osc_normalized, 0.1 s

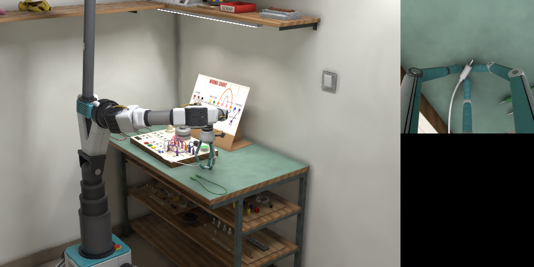R 513 -288 832, 1 0 -100, -85 -52 0, 23, tips 0 -18 199, 15 9 199, -16 9 200. Base. Camera -1061 -2292 1935, 57 75 -34, 79 -61 0

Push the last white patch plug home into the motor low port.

[0.000, 0.000, 0.000, 0.000, 0.000, 0.000, 0.80, 0.000, 0.018, -0.002, -0.013, -0.006, 0.000, 0.009, -0.009, 0.000, 0.000, 0.000, 0.000]
